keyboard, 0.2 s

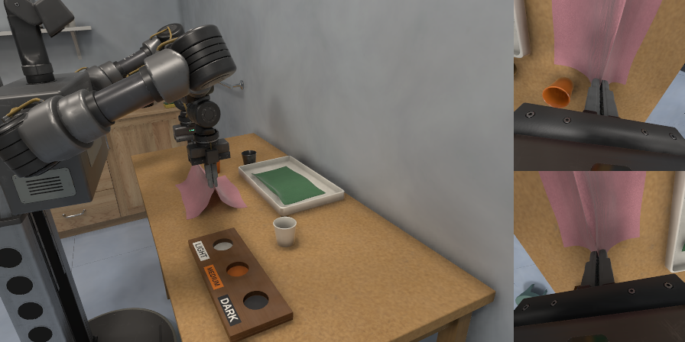R -155 429 924, 0 100 0, 92 0 38, 2. L -241 428 1134, 0 100 0, -93 0 -38, 2. Base. Camera 526, -2 40 92, 100 6 0

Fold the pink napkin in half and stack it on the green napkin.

R> d21 r41 w9 z2 L> d22 r41 w9 z3
